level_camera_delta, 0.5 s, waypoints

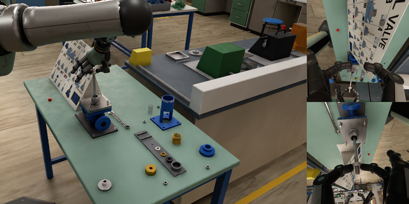R -216 518 1105, -31 88 37, -82 -5 -58, 14, tips 0 -19 130, 23 78 145, 0 13 131, -23 77 145. L -359 475 1375, 14 97 -21, 83 0 56, 24, tips 0 22 129, 23 -102 130, 0 -20 131, -23 -102 130. Base. Camera 778, 4 50 86, 100 -7 0

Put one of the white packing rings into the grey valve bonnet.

R502583502499500502486t500504498i500500500m500493496r500500500 L500500500501499500500t500500500i500498499m500500499r500498499 B500500500
